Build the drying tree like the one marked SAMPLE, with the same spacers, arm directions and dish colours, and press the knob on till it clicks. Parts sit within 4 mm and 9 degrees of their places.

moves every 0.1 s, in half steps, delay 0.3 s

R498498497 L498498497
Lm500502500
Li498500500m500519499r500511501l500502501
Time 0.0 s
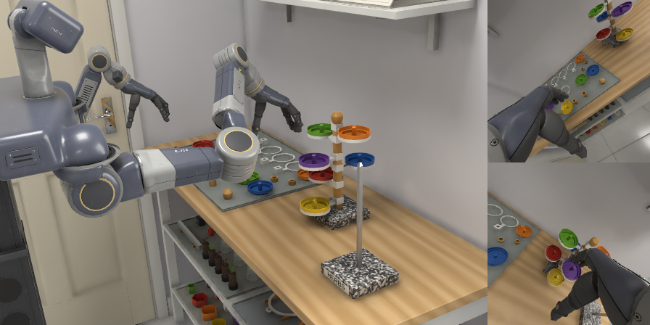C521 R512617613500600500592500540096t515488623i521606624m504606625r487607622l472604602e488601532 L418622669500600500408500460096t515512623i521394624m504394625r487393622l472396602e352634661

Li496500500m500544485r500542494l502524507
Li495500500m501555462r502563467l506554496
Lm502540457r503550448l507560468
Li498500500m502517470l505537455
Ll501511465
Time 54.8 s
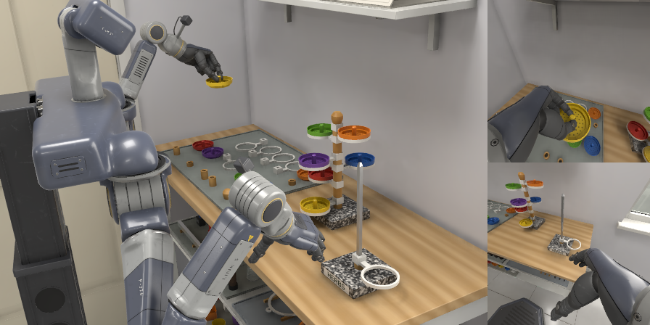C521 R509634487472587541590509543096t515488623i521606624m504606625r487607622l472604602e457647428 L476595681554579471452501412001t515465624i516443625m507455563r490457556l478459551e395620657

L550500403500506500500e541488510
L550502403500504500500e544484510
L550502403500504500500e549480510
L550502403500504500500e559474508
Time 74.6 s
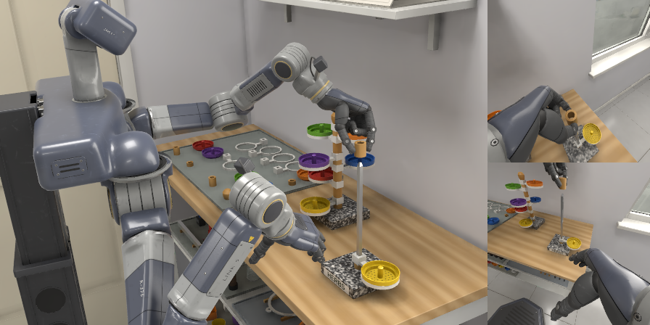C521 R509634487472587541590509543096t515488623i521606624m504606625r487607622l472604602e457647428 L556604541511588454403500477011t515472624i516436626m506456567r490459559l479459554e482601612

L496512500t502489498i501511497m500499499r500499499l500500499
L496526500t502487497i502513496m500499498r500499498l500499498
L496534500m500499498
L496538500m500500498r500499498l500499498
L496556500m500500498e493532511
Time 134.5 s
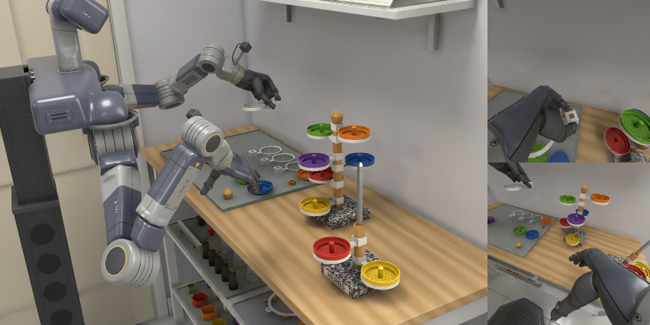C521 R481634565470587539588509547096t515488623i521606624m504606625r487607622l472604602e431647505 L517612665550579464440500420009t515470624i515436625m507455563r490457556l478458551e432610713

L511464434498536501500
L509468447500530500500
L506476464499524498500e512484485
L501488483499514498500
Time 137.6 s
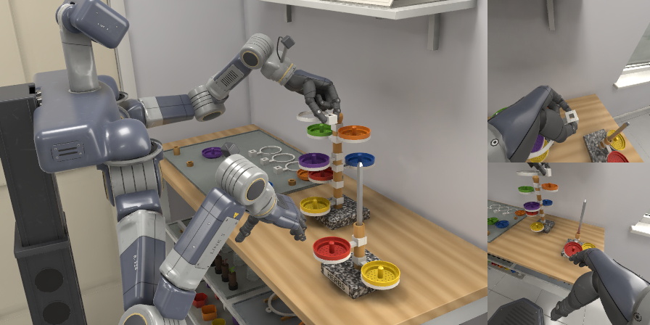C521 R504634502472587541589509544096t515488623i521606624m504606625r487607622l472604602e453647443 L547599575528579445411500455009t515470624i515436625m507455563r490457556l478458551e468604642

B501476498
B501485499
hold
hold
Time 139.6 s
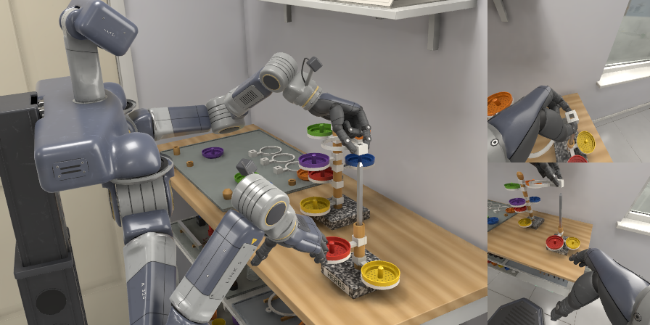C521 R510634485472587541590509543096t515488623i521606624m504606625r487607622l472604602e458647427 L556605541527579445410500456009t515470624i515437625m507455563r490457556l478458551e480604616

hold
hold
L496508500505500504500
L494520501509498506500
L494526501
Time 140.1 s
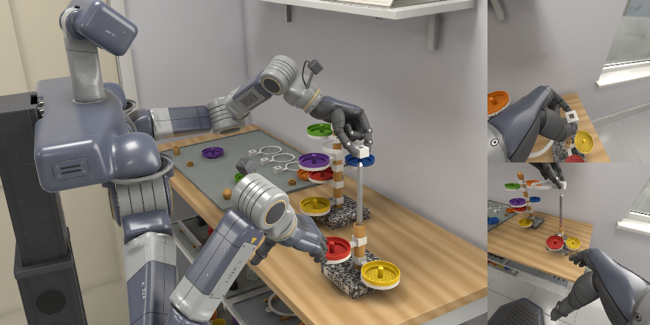C521 R510634485472587541590509543096t515488623i521606624m504606625r487607622l472604602e458647427 L556605541527579445410500456009t514470624i515437625m507455563r490457556l478458551e481604615

L497532502
L498542504t503482494
L497554502e492530510
L497572502e491538508
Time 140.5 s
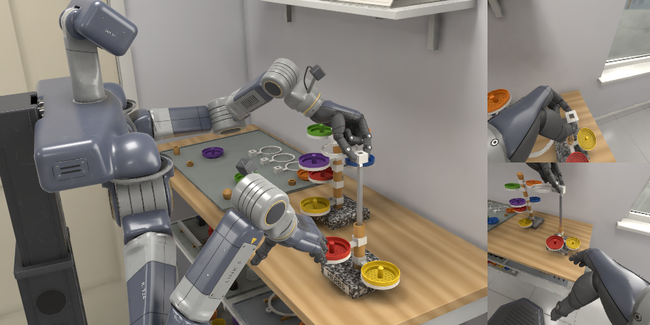C521 R510634485472587541590509543096t515488623i521606624m504606625r487607622l472604602e458647427 L555610540525582448411499455009t514470624i515437625m507455563r490457556l478458551e481606615

L497586502e486552508
L498594501e484556508
L498590501e484546508
L497574502e486540504
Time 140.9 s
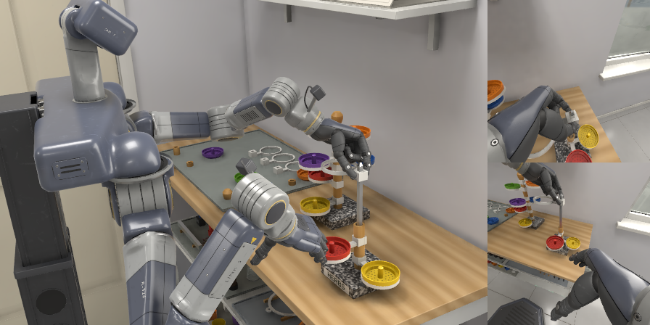C521 R510634485472587541590509543096t515488623i521606624m504606625r487607622l472604602e458647427 L555624541525582448411499455009t515470624i515437625m507455563r490457556l478458551e478615617

L497556502e488532500
L498540501
L498526501
L497514502
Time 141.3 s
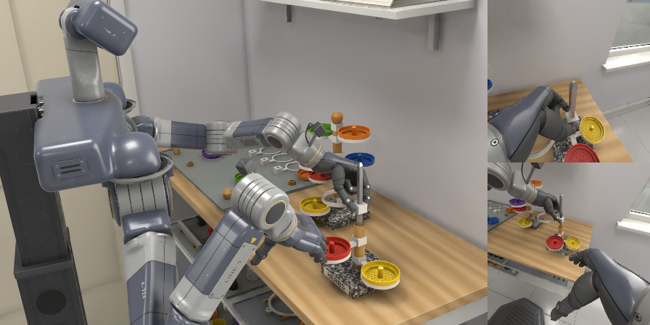C521 R510634485472587541590509543096t515488623i521606624m504606625r487607622l472604602e458647427 L555642541525581448411499455009t515470624i515437625m507455563r490457556l478458551e475624618

hold
hold
L498498501t500491498i501509498
Lt499500500i500501500
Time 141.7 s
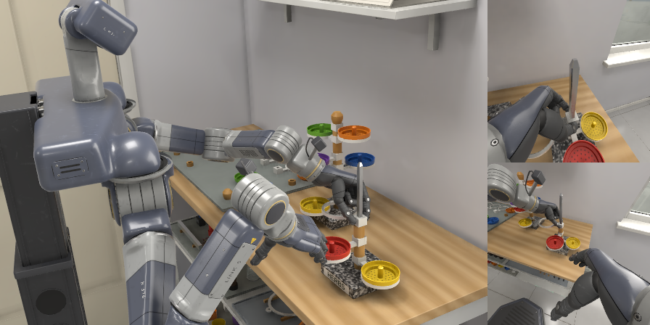C521 R510634485472587541590509543096t515488623i521606624m504606625r487607622l472604602e458647427 L555647541525581448411499455009t516470624i515437625m507455563r490457556l478458551e474626618

L498496501t500501500i500499500
L496492505t500502500i500497500
L487480520t501503500i500496500
L476470541t500499500i500501500
L460466560500502500500t500505500i500496500m500501503r500501502l500501501e471492551
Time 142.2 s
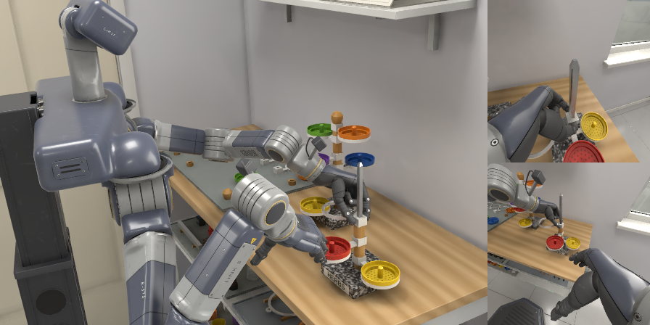C521 R510634485472587541590509543096t515488623i521606624m504606625r487607622l472604602e458647427 L555647541525582448411499455012t515472625i515435626m507455563r490457556l478458551e474626618

L445470574503506501500t500503500i500497500m500501506r500504504l501503503e456496565
L434480579503508501500t500504500i500496500m500500507r500501505l500501504e442506569
L427492576501510502500t500501500i500499500m500500506r500501503l501502504e431514567
L424496575504510502500m500500502r499499505l501501505e423516562
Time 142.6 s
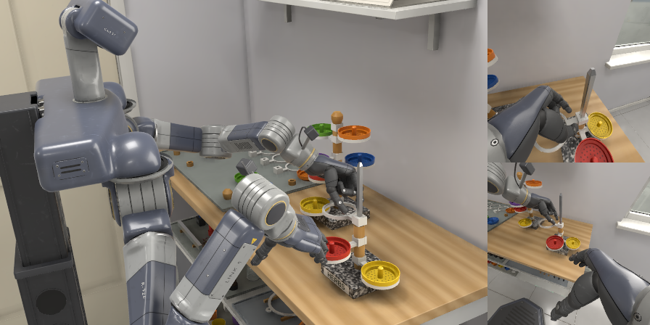C521 R510634485472587541590509543096t515488623i521606624m504606625r487607622l472604602e458647427 L549641551525582448410499456016t515475625i515432626m507456564r490457557l478459551e468625629

L424496575504510502500t500499500i500501500m500500502e415516557
L424498575503512501500m500500502l500499503e408514553
L425498577503512501500i500502500r500500502l500500502
L428498578502510503500t500499500m499500502
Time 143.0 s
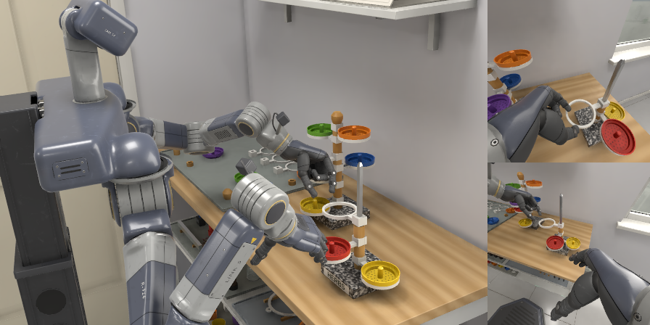C521 R510634485472587541590509543096t515488623i521606624m504606625r487607622l472604602e458647427 L534639567521583449408500462019t515477625i515429626m507456571r490459563l479461557e451628642

L431500578504510502500t500499500m499500502
L436506582503510501500r500501501e396516518
L442510588503510501500t500499500i500501500m500500501
L451514592503510501500
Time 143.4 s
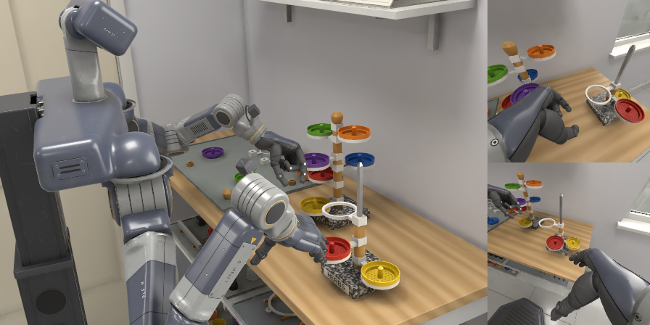C521 R510634485472587541590509543096t515488623i521606624m504606625r487607622l472604602e458647427 L518639584516584449405500469017t515476625i515431626m506457573r490459565l478461560e429633650

L459520594504510502500t500498499i500503499
L470526596504510502500t500499500i500501500e440512490
L480528597503508501500t500499500i500502500e454508491
L487532597503508501500t500495499i500506499m500500499r500500499l500499499e469508491
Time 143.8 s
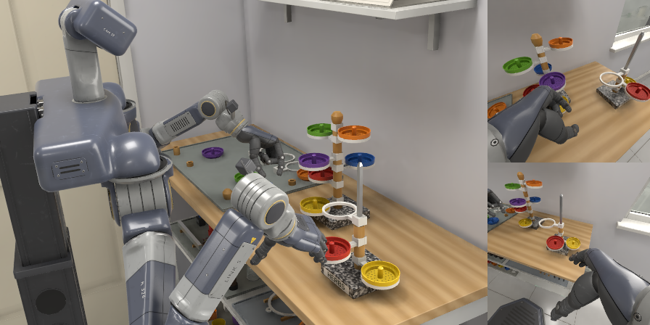C521 R510634485472587541590509543096t515488623i521606624m504606625r487607622l472604602e458647427 L506641603513585449403500476016t515475625i515431626m506457574r490460566l478461560e409637650

L492536597503508501500t500499500i500502500m500499500r501500500l501500500e482506494
L493538599503506501500i500499500e492502498
L495538598503506501500m500500501
L495536598504508500500r499500500
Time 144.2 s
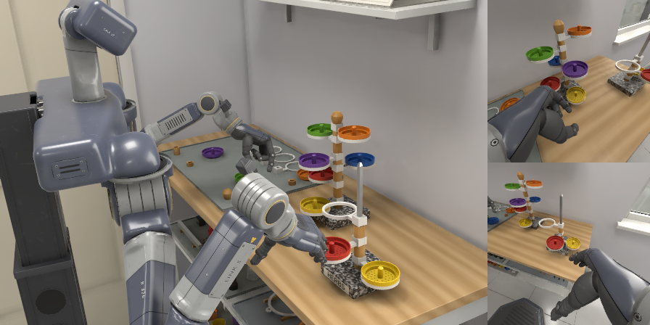C521 R510634485472587541590509543096t515488623i521606624m504606625r487607622l472604602e458647427 L502648625509586450402500482010t516471624i515436625m506457574r490460566l478461559e401639648

L494536596504508500500t500499500i500501500r499500500
L494536596504506500500t499500500e518486510
L495536595503506501500t500499500e525480513
L497534589503506501500e532480513
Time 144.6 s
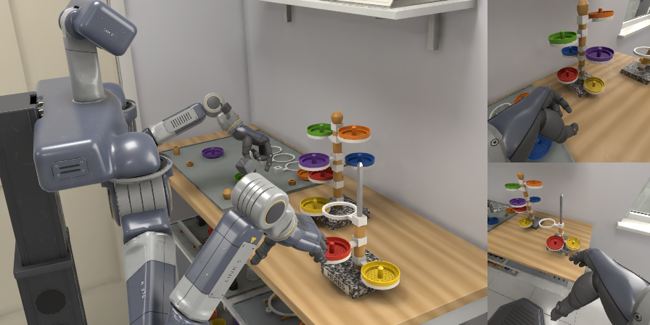C521 R510634486472587541590509543096t515488623i521606624m504606625r487607622l472604602e458647427 L501656646506587451401500488013t515473624i516434625m506457574r490460566l479461560e403639649

L496530578e533482512
L496520554502504499500e524484509
L497512533
L496506517503500501500
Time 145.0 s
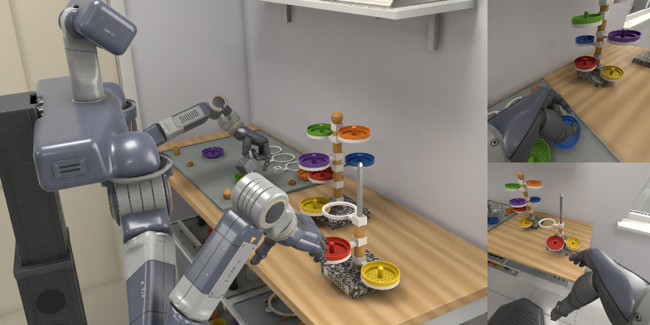C521 R510634486472587541590509543096t515488623i521606624m504606625r487607622l472604602e458647427 L500664666504588452400500492011t515472624i516434625m506457574r490460566l479461560e409634651

L497500507
hold
hold
hold
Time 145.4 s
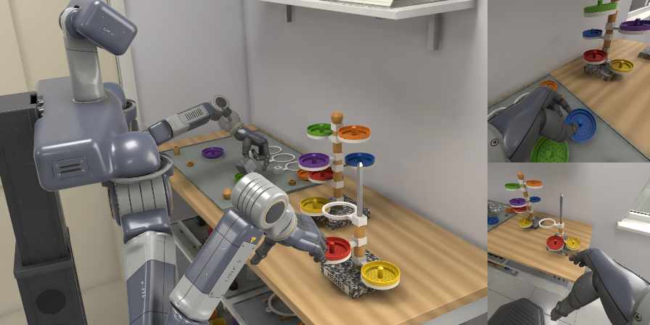C521 R510634486472587541590509543096t515488623i521606624m504606625r487607622l472604602e458647427 L500667673503588453400500493011t515472624i516434625m506457574r490460566l479461560e411633652

hold
hold
L501498497
hold
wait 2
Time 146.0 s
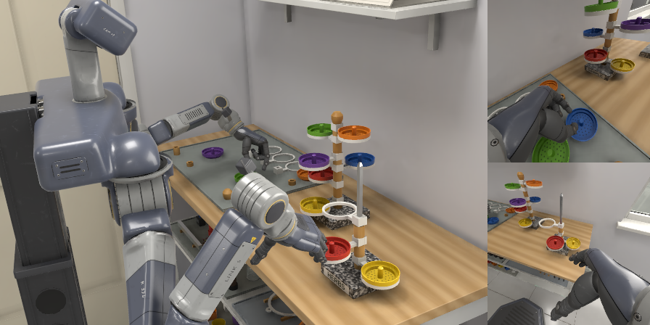C521 R510634486472587541590509543096t515488623i521606624m504606625r487607622l472604602e458647427 L500667673503588453400500493011t515472624i516434625m506457574r490460566l479461560e411633652

L500514488
L500528477
L500536477
L499536479t500496500i500504500
L500534486i500505500
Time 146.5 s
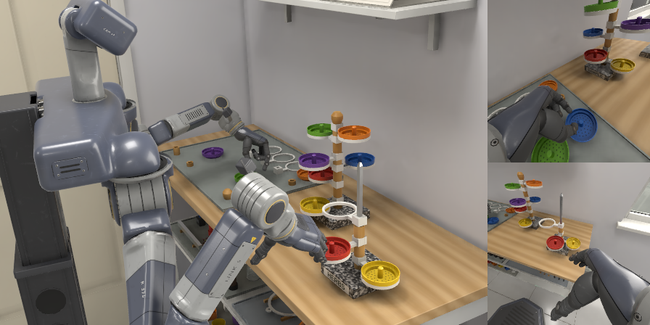C521 R510634486472587541590509543096t515488623i521606624m504606625r487607622l472604602e458647427 L501669672503588453400500493011t515472624i516434625m506457574r490460566l479461560e411635651

L499528491502502499500t500496500i500505500
L499516494t499496500i500505500
L499504498t499496500i500505500
Lt500496500i501506500
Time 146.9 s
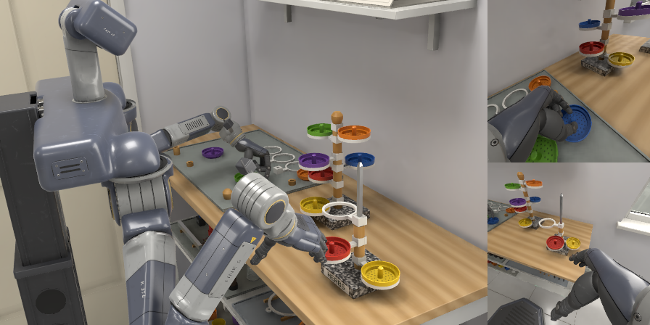C521 R510634486472587541590509543096t515488623i521606624m504606625r487607622l472604602e458647427 L501677668503588453400500493006t515468624i516438626m506457574r490460566l479461560e410639649

Lt501498499i501504499
L499500498t501492497i502508496m500500498r500500498l500499498
L499496498t501487495i502513494m500500497r500500497l500500497
L499472498t501485495i502513495m500500497r500500497
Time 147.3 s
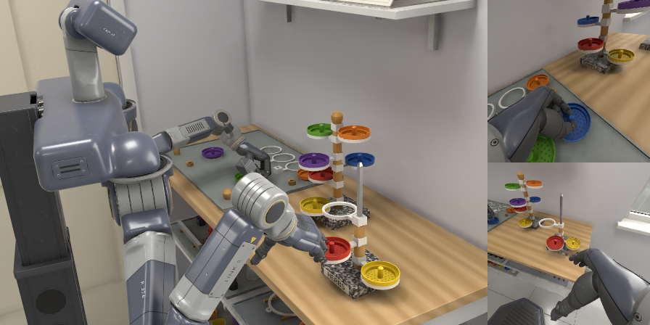C521 R510634485472587541590509543096t515488623i521606624m504606625r487607622l472604602e458647427 L501678668503589454400500494002t515466625i516442626m506457574r490460566l479461560e410640649

L499444494m500500497r500500497l501500497e493478511
L502430468500498500500t502487496m500500497r500500497e483480511
L505430440500496500500m500500497r500500497l501499498e479492504
L508438418500496500500m500500497r500500497l500500498e477502498
